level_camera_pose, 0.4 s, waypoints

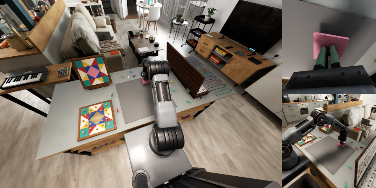R 49 663 670, 0 100 1, 74 -1 67, 12. Base. Camera 736, 0 81 59, 100 0 0
R512666418500600501574499567012 B500500500

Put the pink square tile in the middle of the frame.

R486661393499600501560500580000
